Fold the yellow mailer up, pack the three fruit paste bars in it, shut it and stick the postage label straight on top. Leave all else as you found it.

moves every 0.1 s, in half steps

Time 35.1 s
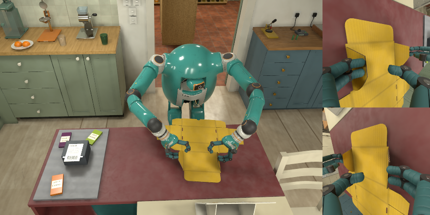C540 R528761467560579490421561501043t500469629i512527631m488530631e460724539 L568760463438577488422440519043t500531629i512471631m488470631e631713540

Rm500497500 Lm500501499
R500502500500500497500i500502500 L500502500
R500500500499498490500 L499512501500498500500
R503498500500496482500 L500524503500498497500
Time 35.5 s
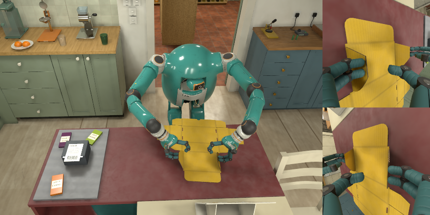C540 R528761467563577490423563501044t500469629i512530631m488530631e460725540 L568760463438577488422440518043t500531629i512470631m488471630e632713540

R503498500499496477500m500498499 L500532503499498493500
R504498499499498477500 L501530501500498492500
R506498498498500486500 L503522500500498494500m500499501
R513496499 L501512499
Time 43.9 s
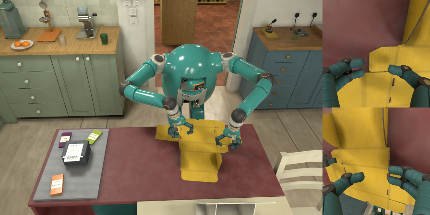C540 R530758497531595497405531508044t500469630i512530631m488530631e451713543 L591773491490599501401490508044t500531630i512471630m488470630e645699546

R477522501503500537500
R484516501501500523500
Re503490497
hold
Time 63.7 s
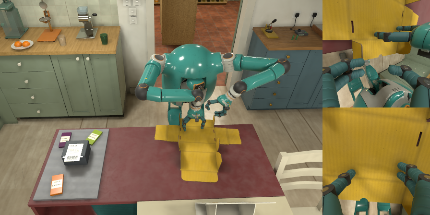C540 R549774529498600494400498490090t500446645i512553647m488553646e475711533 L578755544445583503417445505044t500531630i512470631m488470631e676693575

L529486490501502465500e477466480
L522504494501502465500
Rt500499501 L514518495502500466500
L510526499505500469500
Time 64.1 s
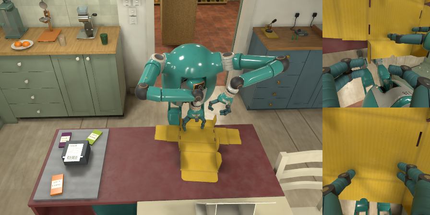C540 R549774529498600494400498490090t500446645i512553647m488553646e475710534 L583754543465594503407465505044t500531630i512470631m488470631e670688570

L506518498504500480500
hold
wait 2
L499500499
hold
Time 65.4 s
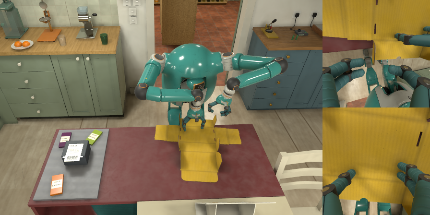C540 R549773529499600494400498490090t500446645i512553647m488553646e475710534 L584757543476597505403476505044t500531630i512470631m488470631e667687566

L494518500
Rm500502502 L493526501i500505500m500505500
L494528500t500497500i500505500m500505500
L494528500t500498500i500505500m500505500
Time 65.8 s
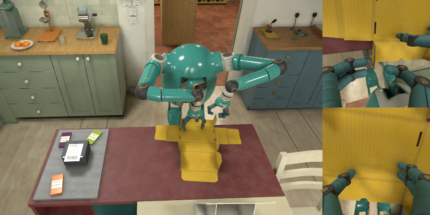C540 R549774529498600494400498490090t500446645i512553647m488553646e475710534 L583762543476597505403476505032t500525630i512476631m488476631e666689564

Rt500499501 L493528501t500498500i500503500
L492526500t500497500m500502500e491502490
L492526500t500498499i500503499m500503499e491502490
L494520500t500498500i500501500m500500499e496508493
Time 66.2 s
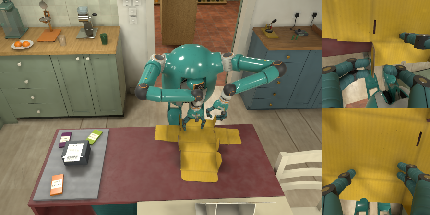C540 R549773529498600494400498490090t500446646i512553647m488553647e475711533 L581767544476597505403476505025t500522629i512480630m488480630e665691562

Rt500498500 Lm500499500
L499504499i500499500m500499500
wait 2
R496524501 Lt500495499i500505500m500505500
R496526501 L500500497501500499500i500505500
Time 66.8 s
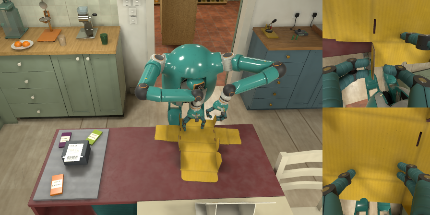C540 R549773529498600494400498490090t500446646i512553647m488553647e475711533 L581768544476597505403476505024t500521630i512480630m488480630e664692562

L500496492514500498500t500495500i500505500
L499492484530500498500i500505500m500505500
L498492480537500499500t500498500i500505500m500505500
L497490479538500498500t500497500i500505500
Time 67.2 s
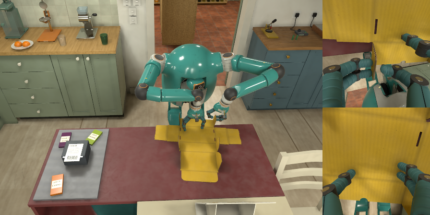C540 R549773529498600494400498490090t500446646i512553647m488553647e475711533 L581767542477596519403476501014t500516630i512485631m488485630e661694558

L498490480538500498500t500497500i500505500m500505500
Rm500503501 L498494480538500498500t500496500i500505500m500505500
L499496477536500498500t500496500i500505500m500505500
L499496477536500498500t500496500i500505500m500505500
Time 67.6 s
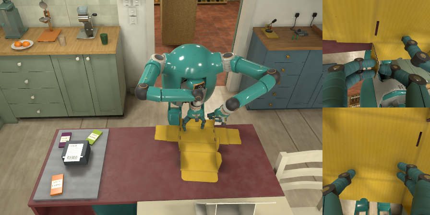C540 R549773529498600494400498490090t500446646i512553647m488553647e475711533 L581765539478587545403478495005t500513630i512491631m488491630e654699552

L497496479533500498500t500496500i500504500m500505500
L497498479528500499500t500499498i500502498m500501499e460518474
L499502477517500498500t500494495i500505496m500504497
L499502474t500491492i500508494m500507494
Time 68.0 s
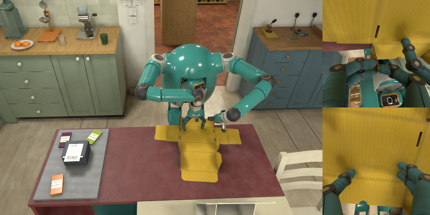C540 R549773529499600494400498490090t500446646i512553647m488553647e475711533 L581764535479574564402481490001t500511630i512493631m488493631e647703546

L497502476500500500500t500490493i500508495
L497504476t500489493i500509495m500509495
R496526501502498496500m500502501 L496506471
L496510469m500508496
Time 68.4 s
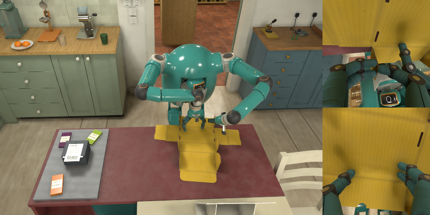C540 R549773529499600494400498490091t500445646i512553647m488554646e475711533 L581764531480574564402481491000t500511630i512493631m488493629e644704545

Rt500499500 L496514469
L498518470
L497520473
Rt500500499m500501501 L497522476t500489492m500507498
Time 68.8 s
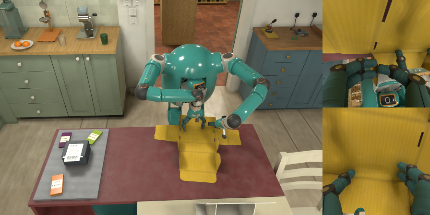C540 R549774529499600494401498490091t500445645i512553647m488554646e475711533 L580766526480574564402481491000t500510630i512496629m488493628e640707543

L499522477
L498522483i500502499
Rt500501501m500501502 L498516489
Li500500501m500509498
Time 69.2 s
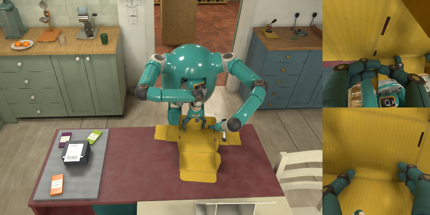C540 R549774529498600495401498490091t500445644i512553647m488554646e475711533 L580768523479574564402481491000t500510629i512500627m488492629e637709542

Rm500500502 Li500502499m500508498
hold
Lt500493495m500507499
Rm500500502 Lt500497499i500501500m500503500
Lt500501500i500499500m500499500
Rt500501501 Lt500502500i500497500m500498500
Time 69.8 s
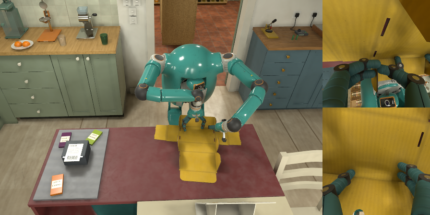C540 R549774529499600495401498490091t500445645i512553647m488554646e475711533 L580769522479574564402481491000t500510630i512500628m488491630e637709542

Rm500499502 Lt500504499i500496500m500497499
Lt500509500i500486501m500491500
Rt500502500 Lt500511501i500483502m500489501
Li500485502
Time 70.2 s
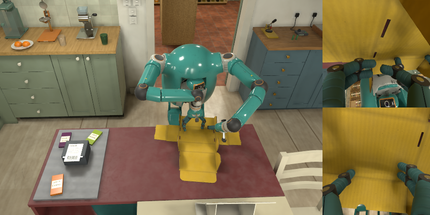C540 R549773529499600495401498490091t500445646i512553647m488554646e475711533 L580769522479574564402481490014t500518630i512489628m488484630e638709542

Rm500499502 Lt500504500i500491502
hold
Li500498501
hold
Rt500503500 L502498493
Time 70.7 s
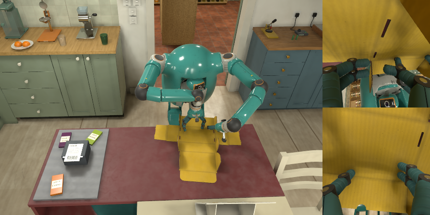C540 R549774529499600495401498490091t500445645i512553647m488554646e475711533 L580769522479574564402481490025t500522630i512480630m488480630e638709542

L505474466500502500500
R496522501 L509452438497504500500m500499500
R493506501500502494500t500503501m500498503 L506452425487502501500
R493490498499504496500 L500470425477502501500
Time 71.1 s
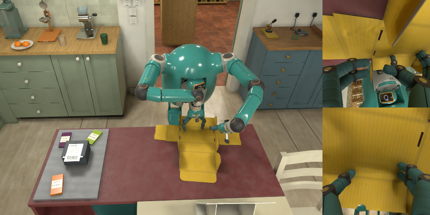C540 R549773529498600495400498491088t500447645i512553647m488552647e475711533 L582762512480577561402481492025t500522630i512480631m488479630e631707540

R497486487490510498500t500500501 L496482426469502501500
R499490477480518502500t500498500m500500499 L494488427466500501500
R500498473476520503500m500500498 L494492427464500502500
R502500472476520506500m500501498 L494500430466500504500
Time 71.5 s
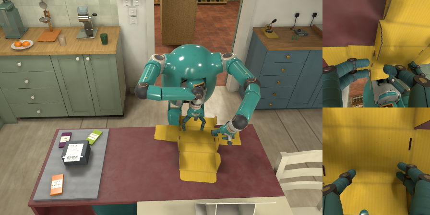C540 R548771525496599483400497502089t500447646i512553647m488552648e475708533 L580758495479589541402478498025t500522630i512480631m488479630e625703539

R499500472476522506500 L490522450472500501500e493494501
R499500472476522506500m500501499 L486544472479500500500
R499500472476520506500 L486550494
R499500472477520507500 L491544505
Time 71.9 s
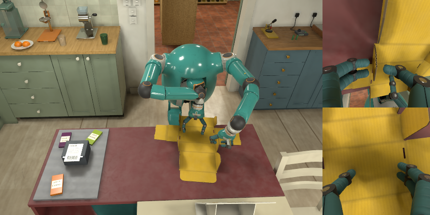C540 R548771518488594467402494518089t500446646i512553647m488553647e480707533 L578765488478594527403477502025t500522630i512480631m488479630e624704539

R500500470477522507500 L494524505
R502502472476522506500
R500514476478518506500
R498526480483514505500
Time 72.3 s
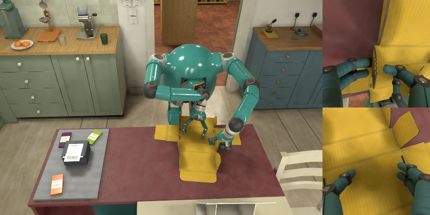C540 R548771512478586454406494534089t500446646i512553647m488553647e487707532 L577768489478594527403477502025t500522630i512480631m488479630e625705539

R498530489490508504500
R499528496
hold
R496528498t500499500 L500504497
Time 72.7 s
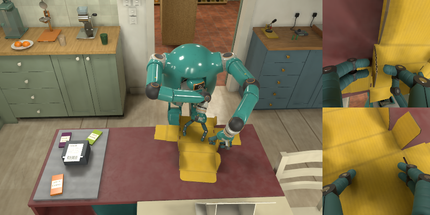C540 R548773510475583450407495537090t500447646i512553647m488555645e490708532 L577768489478594527403477502025t500522630i512480631m488479630e624705539

Rt500498500m500496502
hold
Rm500495502
Rm500495503
Rt500497500m500494503
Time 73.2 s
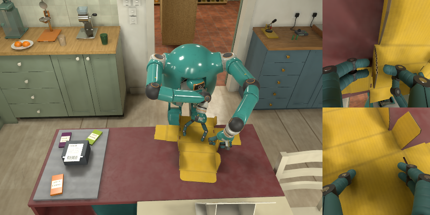C540 R548773510475583450408495538090t500447645i512553647m488555646e490708532 L577768489478594527403477502025t500522630i512480631m488479630e625705539

L500500494
Rm500493502
Rm500493502
Rt500497500
Rm500493502
Rm500492502 Lt500495500i500505500m500505500
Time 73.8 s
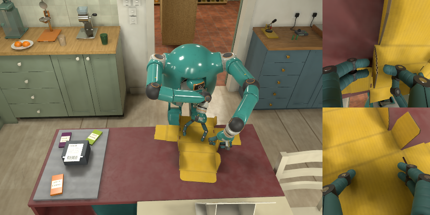C540 R548773510474583450408494538090t500446645i512553647m488555646e490708532 L577768489478594527403477501025t500522630i512480631m488479630e624706539

hold
Li500505500
Rm500491502 Lt500497500i500505500m500505500
Rt500497501 Lt500497500i500505500m500505500
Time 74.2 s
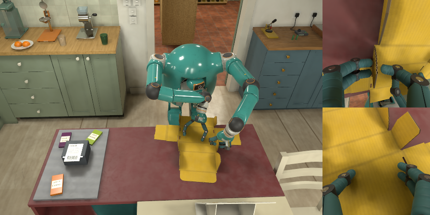C540 R548773510474583450408494538090t500446645i512553647m488555646e490708532 L577768489478594527403477502014t500516630i512486631m488485630e624705539

Lt500497500i500505500m500505500
Rm500491502 Lt500497500i500505500m500505500
Lt500496500i500505500m500505500
Rm500490502 Lt500496500i500505500m500505500
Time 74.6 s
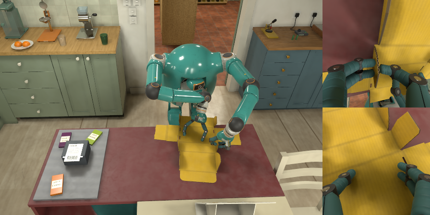C540 R548773510475583450408494538090t500446646i512553647m488554646e490708532 L577768489478594527403477502004t500512630i512491631m488491631e624705539

Rt500497500 Lt500496500i500505500m500505500
Lt500496500m500505500
Lt500498498i500502498m500501499
Lt500494495i500505496m500504497
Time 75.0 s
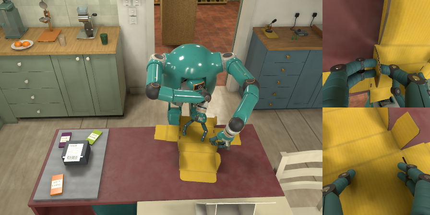C540 R548773510475583450408494538090t500446646i512553647m488554646e490708532 L577768489478594527403477502001t500511631i512493632m488493631e624705539

Rm500489502 Lt500491492i500508494m500507494
L500498500491500502500t500490493m500508495
L500492506477498504500i500510495m500509495
L501488510467498508500t500490494
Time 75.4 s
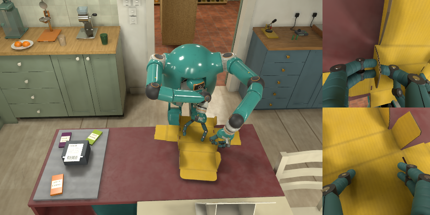C540 R548773510475583450408494538090t500446646i512553647m488554646e490708532 L578768489477595520403476503000t500510629i512493631m488493630e631703540

Rt500497499 L499488514463500509500
Rm500488502 L499490517463500509500
L499490517464500508500
Rt500497500 L499492520464500508500
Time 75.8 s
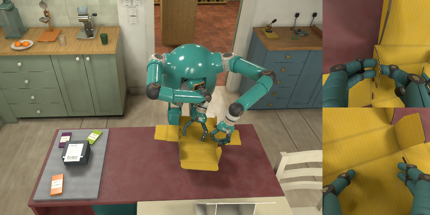C540 R548773510474583451408494538091t500446645i512553647m488554646e490708532 L578765493472595489404473511000t500510630i512493632m488493631e647696548

L499494520464502508500
L500496521464502508500e545476535
Rm500487502 L500498521464502508500
L499498523467502508500
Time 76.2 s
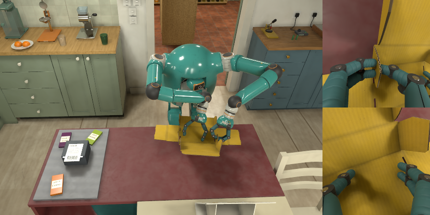C540 R548773510474583451408494538091t500446645i512553647m488554646e490708532 L578764496467587464406472520000t500510630i512493632m488493631e657692555

L499500523474502507500
Rt500498501 L497502521483502507500
L497504521493504507500
Rm500486502 L499506523
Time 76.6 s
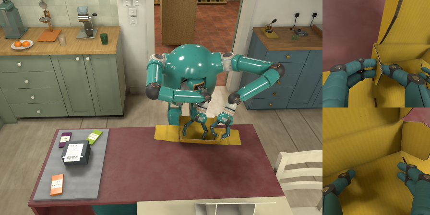C540 R548773510474583450408494538090t500446645i512553647m488554647e490708532 L578764500463581455407471524001t500511631i512493631m488493631e663693560

L500510524501504504500
L500512524502504506500
L499516525
L499518525504502504500
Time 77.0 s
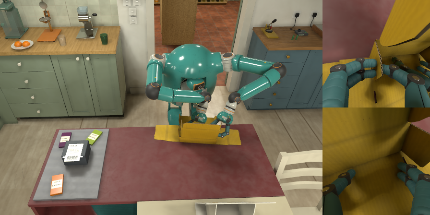C540 R548773510474583450408494538090t500446646i512553647m488554647e490708532 L579765505459580456409468526001t500511632i512493630m488493631e665694562

L500520524502504506500t500488490
Rm500485501 L500522521502504506500
L499526520504504504500
L499524517503504503500
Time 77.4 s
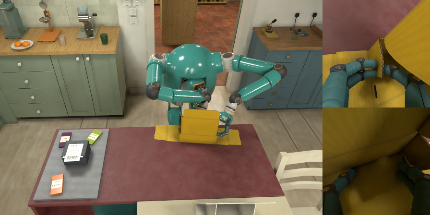C540 R548773510474583450408494538091t500445646i512553647m488554646e490708532 L579769509455578457411464527001t500512632i512494629m488494630e668696564

Li500508497m500508495
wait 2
Lt500493495i500504499m500504498
Rm500485502 Lt500501500i500501500m500501500
Lt500502500i500499500m500499500
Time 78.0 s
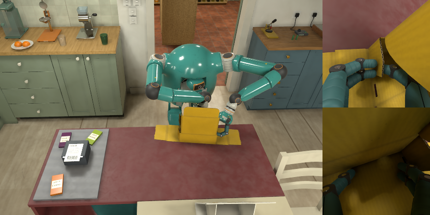C540 R547773510475583450408494538091t500445646i512553647m488554646e490708532 L579769510455578457411464528002t500513632i512493629m488494630e669697564

Rt500499500 Lt500503500i500498500m500497500
Rm500485502 Lt500503499i500497500m500495500
Lt500506498i500492500m500491500
Lt500510498i500486501m500486500
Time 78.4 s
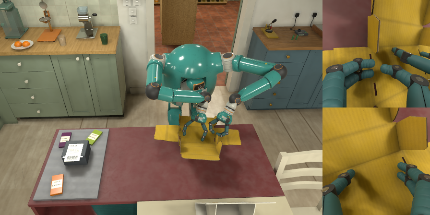C540 R547773510474583450408494538091t500445645i512553647m488553647e490708532 L578770511455578458411464528013t500518631i512488629m488487630e669697564

hold
Lt500505499
hold
Rt500500501m500484501 Li500498500
Rt500501500
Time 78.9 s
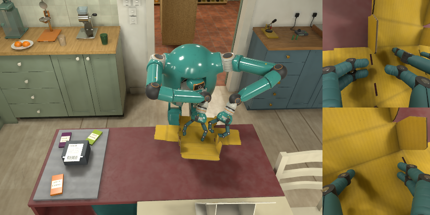C540 R547773510474583450408494538091t500445646i512553647m488553647e490708532 L579770511455578458411464528030t500525629i512477630m488477630e669697564

hold
hold
L507482496506500500500
L517446495517500501500
Rt500501501 L529426496525502504500e517466531
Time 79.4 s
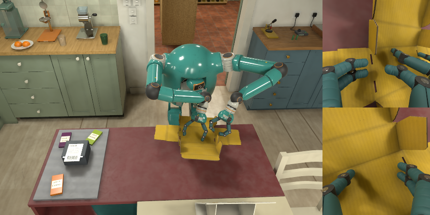C540 R547773510474583450408494538091t500445645i512553647m488553646e490708532 L580765511455580462411462526030t500525630i512477630m488477630e669693566

Re497506500 L536436498531504507500e519484531
L538458498532506512500e517500522
Rt500502501 L536472492528510513500e513504515
L532488491518516514500
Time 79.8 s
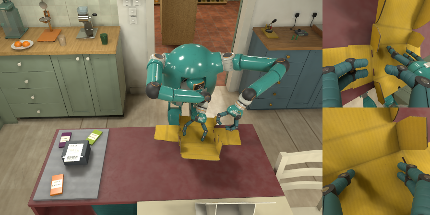C540 R547773510474583450408494538091t500445645i512553647m488553646e490707532 L588754511448583481415451521030t500525630i512477630m488477630e673692571

L520494490502524511500
Rm500484502 L512498489488530511500
L509502489482532510500
L510504491484530509500
